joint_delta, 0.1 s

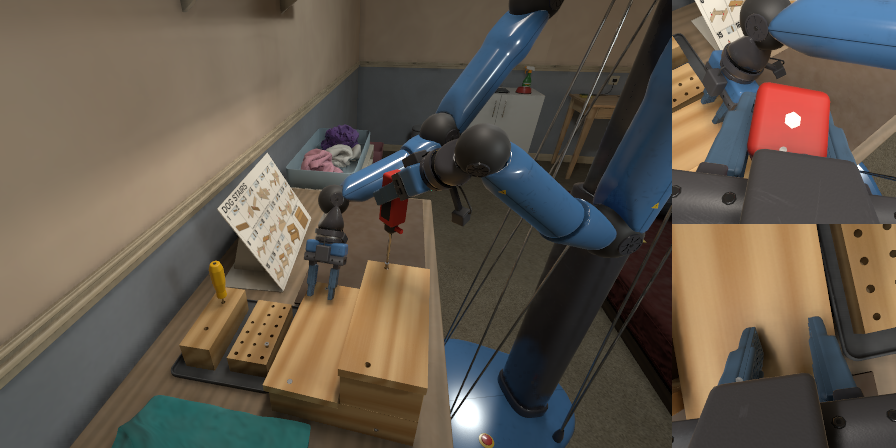R joints -19 32 41 30 -55 -64, 607 64 115, 19 50 -84, 94 -35 0, 40. L joints 2 -3 129 44 -94 -46, 461 73 375, 39 -68 -62, -87 -49 -1, 46. Torso joints 834. Base. Camera 633 679 681, -9 -85 -52, -99 10 0

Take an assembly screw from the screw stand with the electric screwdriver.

R498508473502512493501 L501503480505499485490 T499 B500500500
